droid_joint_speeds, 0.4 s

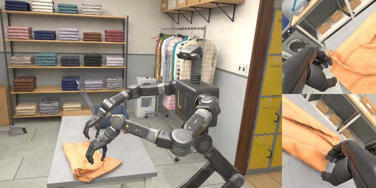R joints 81 27 -88 75 54 -57 48, 639 -113 48, 0 0 -100, 99 17 0, 33, tips 15 23 124, 21 71 126, 4 70 125, -12 72 122, -28 74 109. L joints 70 41 -63 84 48 -69 41, 629 243 92, 1 0 -100, -100 -1 -1, 33, tips 15 -23 125, 21 -71 126, 4 -71 125, -12 -72 122, -27 -74 109. Torso joints 277. Base. Camera 683 1308 713, -23 -94 -26, -97 23 4

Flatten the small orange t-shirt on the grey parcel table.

[-0.05, -0.02, -0.01, -0.03, -0.04, 0.04, -0.01, 0.65, 0.000, 0.000, 0.000, 0.000, 0.000, 0.000, 0.000, 0.000, 0.000, 0.000, 0.000, 0.000, 0.000, 0.000, 0.000, -0.09, -0.08, -0.03, -0.14, -0.16, 0.03, 0.18, 0.66, 0.000, 0.000, 0.000, 0.000, 0.000, 0.000, 0.000, 0.000, 0.000, 0.000, 0.000, 0.000, 0.000, 0.000, 0.000, 0.000, 0.000, 0.000, 0.000]
